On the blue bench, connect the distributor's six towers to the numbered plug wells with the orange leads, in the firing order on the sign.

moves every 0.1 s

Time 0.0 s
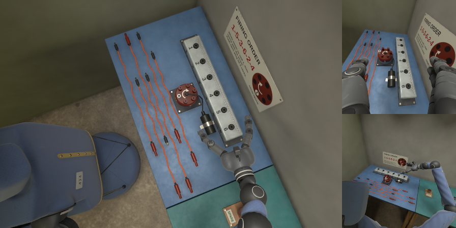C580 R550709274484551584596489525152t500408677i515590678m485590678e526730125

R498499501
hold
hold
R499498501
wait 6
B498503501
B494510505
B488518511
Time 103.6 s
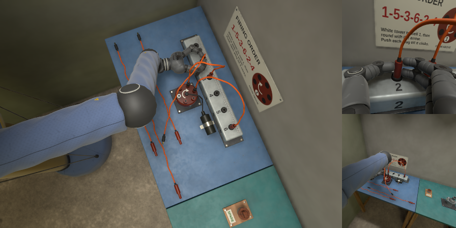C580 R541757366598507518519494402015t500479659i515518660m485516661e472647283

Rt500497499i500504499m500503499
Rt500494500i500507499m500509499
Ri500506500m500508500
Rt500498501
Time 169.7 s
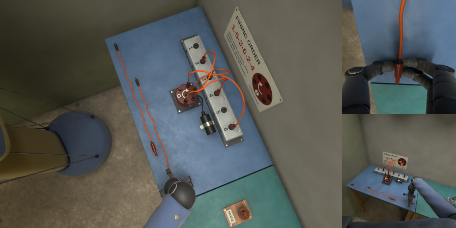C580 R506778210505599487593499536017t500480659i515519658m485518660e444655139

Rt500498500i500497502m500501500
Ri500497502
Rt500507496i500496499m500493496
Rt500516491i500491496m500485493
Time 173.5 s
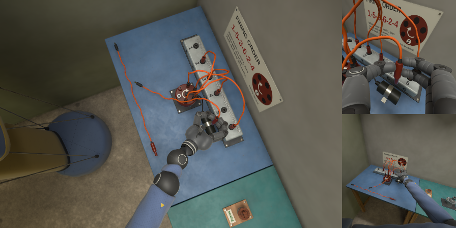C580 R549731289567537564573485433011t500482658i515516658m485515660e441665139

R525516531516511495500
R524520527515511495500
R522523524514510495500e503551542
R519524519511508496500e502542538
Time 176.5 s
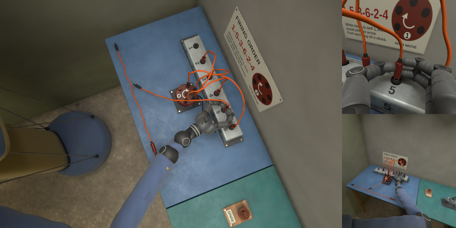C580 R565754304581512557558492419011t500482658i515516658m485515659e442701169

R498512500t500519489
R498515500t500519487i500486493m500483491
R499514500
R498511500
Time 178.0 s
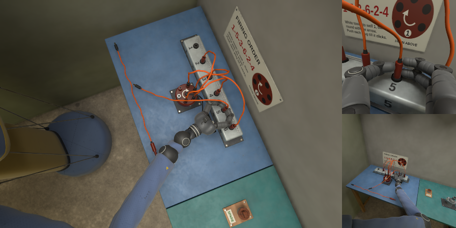C580 R565757304581512557558492419014t500480658i515517658m485516660e442702170

Rt500497500i500503500m500503500
Rt500494500i500507500m500508500
Rt500494500i500508501
Rt500496500i500505501
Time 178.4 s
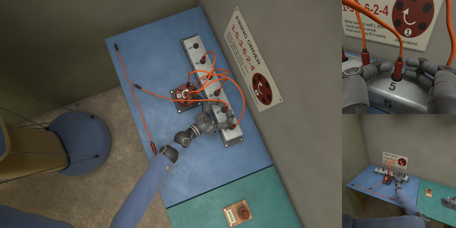C580 R565757304581512557558492419027t500474658i515525659m485523660e442703170

Rt500499500i500501501
Ri500499501
R496497498t500501501
R492495495
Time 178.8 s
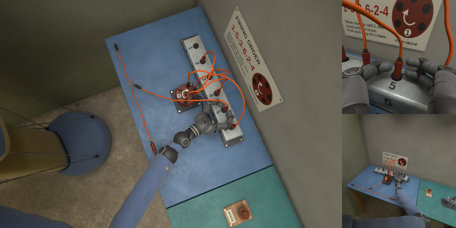C580 R564757303581512557558492419028t500474658i515524660m485524660e441702169

R486492492e498492488
R481488489
R479482486500499499500
R477476484499498498500
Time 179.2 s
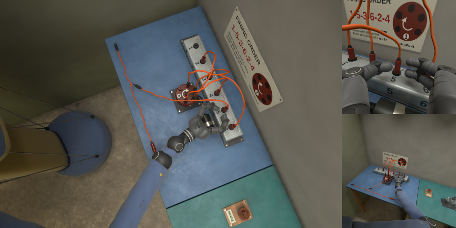C580 R556751298581512558559491420028t500474659i515524660m485524660e439698161

R478475485498496495500
R482480489497492490500
R486484492497489486500
R488485492497489485500e500488489
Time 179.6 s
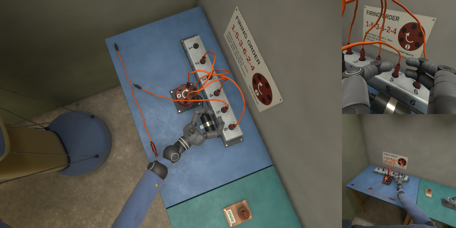C580 R549743293574503567566478428028t500474659i515524660m485524660e437691152

R486485493497488485500
R483485495497488485500
R481486497497488485500
R480487498498488486500
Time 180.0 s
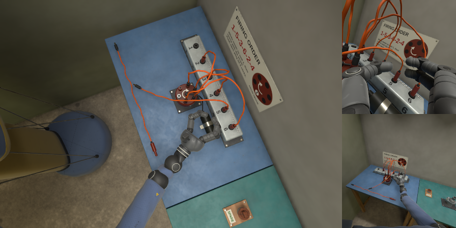C580 R541737291561491579570459442028t500474659i515524660m485524660e436686147

R480489500498488486500
R480490500498488485500
R480491501498488486500
R479492502498487486500
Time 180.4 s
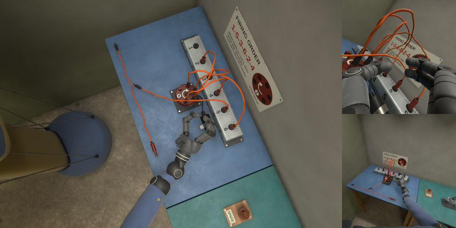C580 R532733291543483589569443456028t500474659i515524660m485524660e437683145

R478493502499487486500
R478494503499488486500
R478493504499488486500e507496506
R478493504498487485500
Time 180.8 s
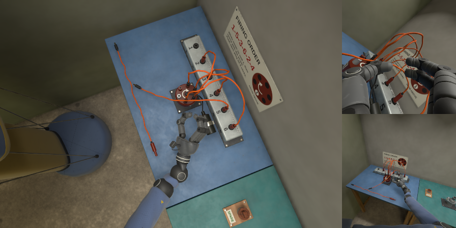C580 R522731292522478595562428470028t500474659i515524660m485524660e438681146

R478494504498487485500
R478494505499487486500
R479494506499487486500
R478495506498488486500
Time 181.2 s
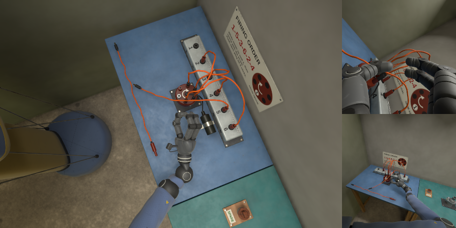C580 R513729294499478598549415482028t500474659i515524660m485524660e442678148

R478494506499488486500
R479495507499487486500
R479495508498487486500
R479494508498487486500
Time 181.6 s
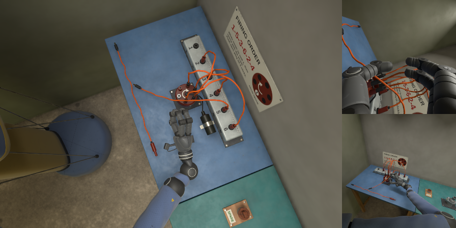C580 R503727297477483596533406491028t500474659i515524660m485525660e447673150

R478495508498487486500
R479496509498487486500
R479496509498487486500
R479496510498487485500
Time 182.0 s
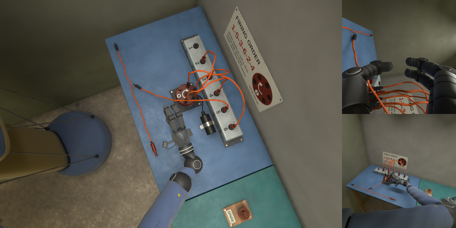C580 R494727300457491590513401497028t500474659i515524660m485525660e454663155

R480496511498487485500e518477515
R480496511497487486500e516478514
R480497511497487486500e518476518
R481497512498487485500e519474522
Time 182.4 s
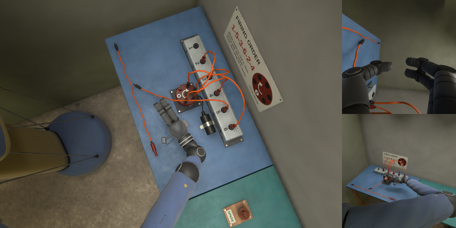C580 R485726304440504580492400499028t500474659i515524660m485525660e461653160

R481498513498487485500e520474525
R481499513497487485500e521473528
R482499514497487485500
R482499515497487486500
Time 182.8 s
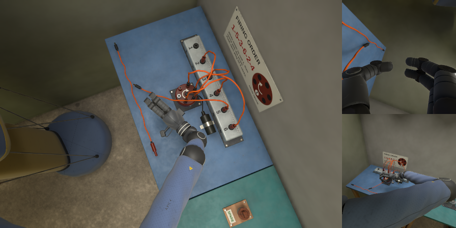C580 R477727309429520568471404498028t500474659i515524660m485525660e469642171

R483500515497487486500
R484501515497487485500
R485502516497487485500
R485503516497487486500
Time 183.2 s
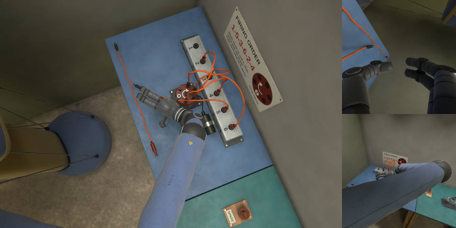C580 R471729315424537553453412494028t500474659i515524660m485525660e476626186

R486504515497487486500e513473542
R487504515498487486500e510477541
R487505514498487486500e508482539
R488506514498487486500e507488537
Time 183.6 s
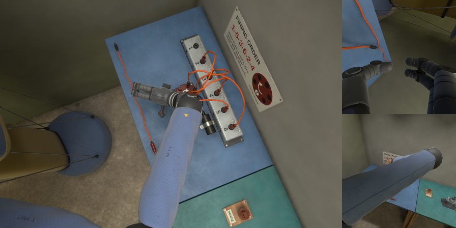C580 R465732321425554537437423485028t500474659i515524660m485525660e481616202

R488507514498487486500e506489537
R488508514498487486500e504491538
R488508514498486486500e504493538
R489508513498487486500e502488539
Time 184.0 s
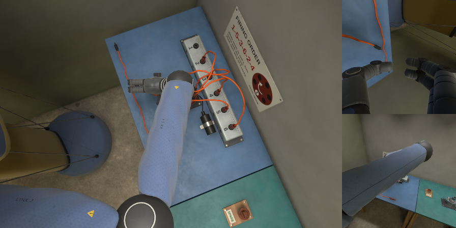C580 R461737326432570521427437473028t500474659i515524660m485525660e483612217

R490509512498487486500e501489538
R490510511498487486500e501496533
R490511511498487487500
R491511510498487487500
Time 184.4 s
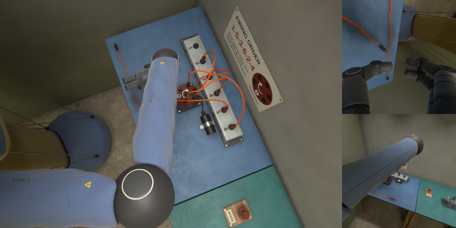C580 R458742331444583507423451459028t500474659i515524660m485525660e483608232

R493508507499490490500e499496525
R495502504500495495500e500503509
R498499500500499498500
hold
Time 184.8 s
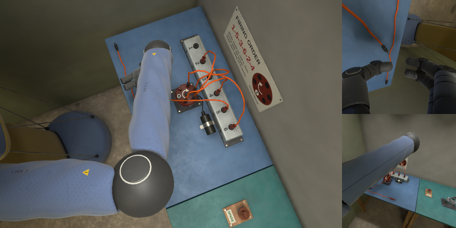C580 R457744332450587503422457454028t500474659i515524660m485525660e483607238

hold
R495504505499495495500
R492510508499489489500e498500527
R490512509499486487500e499506525
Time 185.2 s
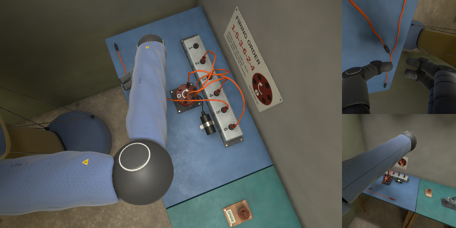C580 R456747334459591497424464446028t500474659i515524660m485525660e482606243

R491512507499486487500
R491512506500486487500
R492512506500487487500
R492512505499487487500e495500529
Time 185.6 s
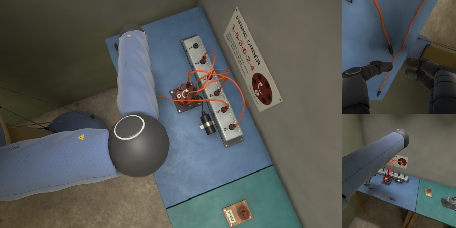C580 R453753336479597490431478431028t500474659i515524660m485525660e481605255

R492512505500486487500e497511522
R491512505500486487500e497512521
R492513503500486487500e495507525
R492512503500486488500e496514521
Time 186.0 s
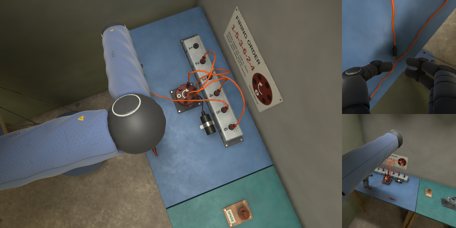C580 R451759338500599488445490417028t500474659i515524660m485525660e479608266

R492512504500486488500e498519515
R492514503501488490500e496515517
R493513503501492492500e495509518
R495507502500495495500
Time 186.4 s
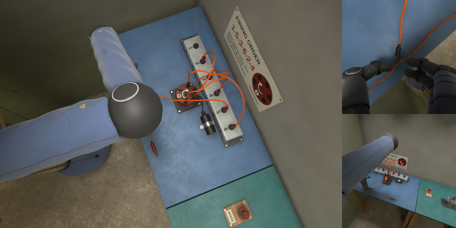C580 R449765339515598490458497409028t500474659i515524660m485525660e477614274

hold
hold
R499499500
hold
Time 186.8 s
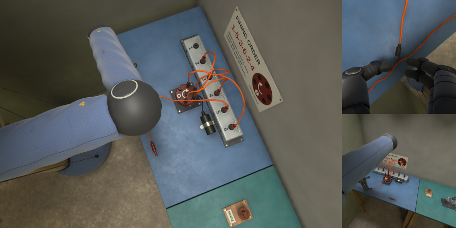C580 R449766339516598490459497409028t500474659i515524660m485525660e477614275

hold
R508505497500500499500e504515490
R517510493499499498500e507526481
R520513491499498498500e505520486
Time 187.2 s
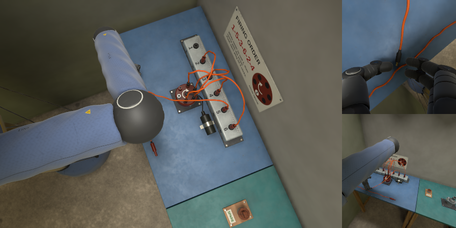C580 R454769337517598489459497409028t500474659i515524660m485525660e478619271

R519513492499498497500e503512494
R511511496
R503511498
R499510499
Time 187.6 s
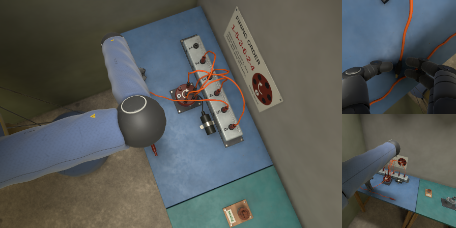C580 R459775335519597488461497408028t500474659i515524660m485525660e479624269

R498508500
R499506500
R500503500
R499501500
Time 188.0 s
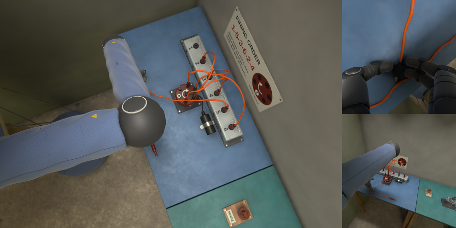C580 R459778335519597488461497408028t500474659i515524660m485525660e478626269

hold
Rm500500501
hold
Rt500504500i500496501m500497501
R499501500t500505499i500495500m500495500
R500502500t500505500i500495500m500495500
